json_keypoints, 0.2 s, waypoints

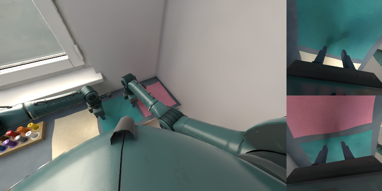R 503 10 813, -1 0 -100, -95 -33 1, 44. L 440 201 812, -1 1 -100, -94 -33 1, 47. Base. Head -8 52. Camera 104 -11 1398, 61 -9 -79, -14 -99 0
{"right": {"points": [504.0, 10.2, 932.7, 533.0, 20.2, 812.4, 472.6, -0.7, 813.1]}, "left": {"points": [440.9, 200.6, 932.1, 408.2, 190.4, 812.4, 471.0, 212.2, 811.8]}, "base": [0.0, 0.0, 0.000], "head": [-0.141, 0.909]}

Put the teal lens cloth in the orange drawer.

{"right": {"points": [501.1, 8.6, 919.4, 530.0, 18.6, 799.1, 469.6, -2.3, 799.8]}, "left": {"points": [441.1, 200.4, 915.5, 408.9, 190.3, 795.6, 471.7, 212.1, 795.4]}, "base": [0.3, -0.2, 0.000], "head": [-0.136, 0.906]}
